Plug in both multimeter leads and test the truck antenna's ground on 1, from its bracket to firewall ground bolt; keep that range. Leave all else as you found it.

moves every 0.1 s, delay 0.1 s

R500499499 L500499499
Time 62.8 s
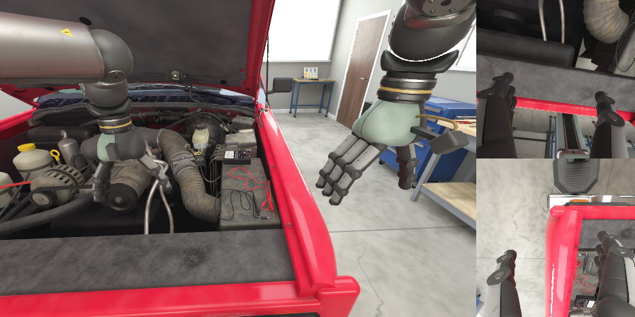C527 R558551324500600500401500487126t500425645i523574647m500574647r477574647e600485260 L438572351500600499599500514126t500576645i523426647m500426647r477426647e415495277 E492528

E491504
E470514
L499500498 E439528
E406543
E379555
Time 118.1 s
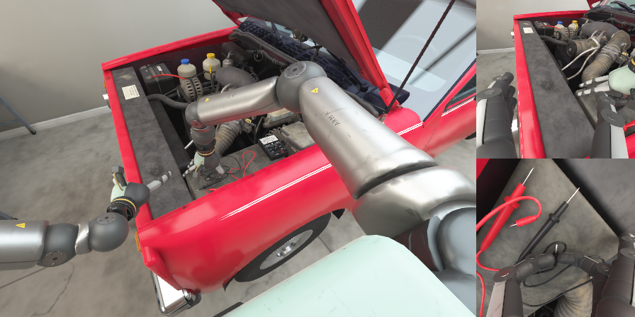C548 R474662371499600500403499525003t500489628i523597634m500510629r477595635e534551345 L428626345489541591599500512126t500576645i523426647m500426647r477426647e377541263 E475548

Ri500494505r500493504
Ri500494505r500493504
Ri500493505r500493504
hold
R503499498r500493504
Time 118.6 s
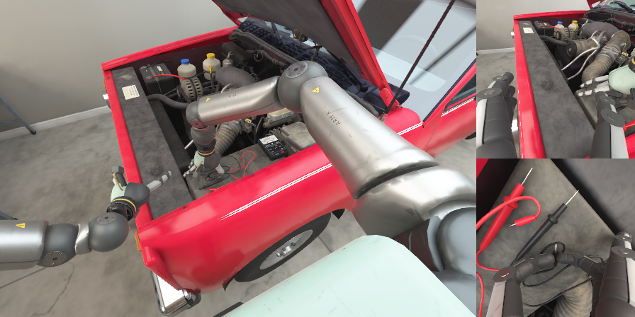C548 R474662371498600500403498525003t500489628i523594637m500509630r477591637e535551346 L428626345489541591599500512126t500576645i523426647m500426647r477426647e377541263 E475548

R504496498
R504491498r500493504
R503485498
R502479499r500495503 L505499501
R503476500500501500500 L510499504
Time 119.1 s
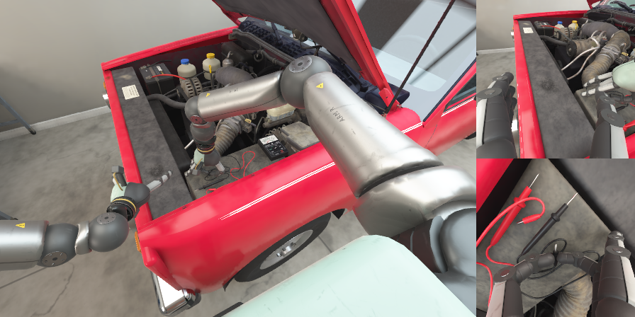C548 R474657371499600500403499525003t500489628i523587641m500509630r477584641e536549345 L428626345489541591599500512126t500576645i523426647m500426647r477426647e377541263 E475548

R508477501500508500500r500496503 L516499508
R514480503500517500500r500495503 L520498511
R518483504499521499500 L523498513
R520483505499523499500e515493501 L527498515
R520483504500522500500e518493501 L528498515
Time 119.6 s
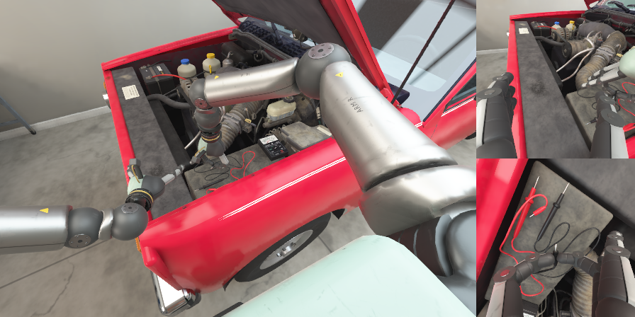C548 R480646373500600500413500549003t500489628i523587641m500509630r477578645e542544346 L438626352489541591599500512126t500576645i523426647m500426647r477426647e380546267 E475548

R519483504500522500500e518496501 L528498515
R517485503500520500500e513496500 L527498515e515517515
R516487502500519500500 L527500515e518516517
R514488502499516499500 L526502514e518518515
R512490502499514499500 L523504512e516517513
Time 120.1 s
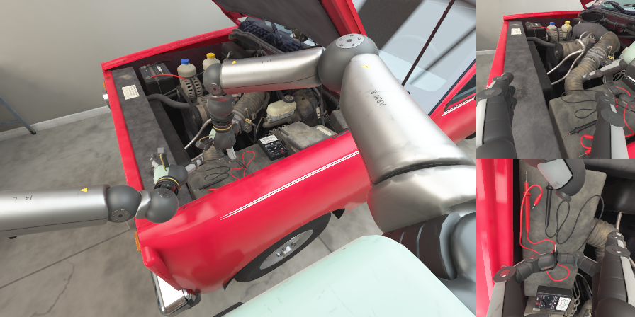C548 R490638375500600500438500578003t500489628i523587641m500509630r477578645e553540346 L453625361489541591599500512126t500576645i523426647m500426647r477426647e386557274 E475548

R509491502500511500500e504492499 L519504509e516509513
R508493500500509500500e503490498 L517505507e518504513
R505495499500505500500 L514503506e515502511
R502498499500502500500 L511502504e512504507
L506501502e508504503
